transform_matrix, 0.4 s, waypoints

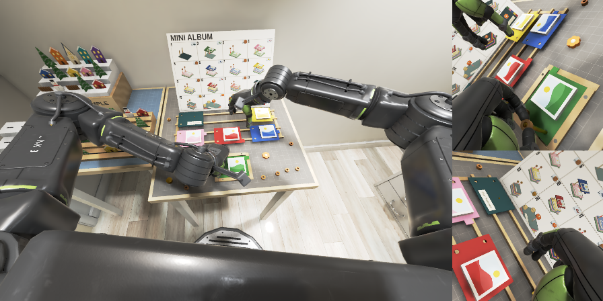R 541 -9 94, -1 -1 -100, 75 66 -1, 74, tips 15 2 125, 24 91 126, 7 91 125, -10 41 66, -21 39 59. L 345 45 50, 1 0 -100, -97 23 -1, 2, tips 18 -34 105, 18 -58 107, 6 -45 63, -10 -42 56, -22 -42 51. Base. Head 5 57. Camera 93 7 546, 55 5 -84, 9 -100 0
right matrix: -0.661 0.750 -0.007 0.541 0.750 0.661 -0.008 -0.009 -0.002 -0.010 -1.000 0.094; gripper: 0.074; thumb: 0.015 0.002 0.125; index: 0.024 0.091 0.126; middle: 0.007 0.091 0.125; ring: -0.010 0.041 0.066; little: -0.021 0.039 0.059
left matrix: -0.233 -0.972 0.008 0.345 -0.972 0.233 -0.002 0.045 0.001 -0.008 -1.000 0.050; gripper: 0.002; thumb: 0.018 -0.034 0.105; index: 0.018 -0.058 0.107; middle: 0.006 -0.045 0.063; ring: -0.010 -0.042 0.056; little: -0.022 -0.042 0.051
base: 0.000 0.000 0.000
head: 0.086 0.987

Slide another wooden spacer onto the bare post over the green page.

right matrix: -0.661 0.750 -0.008 0.568 0.750 0.661 -0.008 -0.049 -0.001 -0.011 -1.000 0.095
left matrix: -0.233 -0.973 0.007 0.344 -0.973 0.233 -0.002 0.044 0.000 -0.008 -1.000 0.009; gripper: 0.000; thumb: 0.018 -0.039 0.103; index: 0.019 -0.053 0.105; middle: 0.006 -0.044 0.063; ring: -0.011 -0.042 0.056; little: -0.021 -0.041 0.052
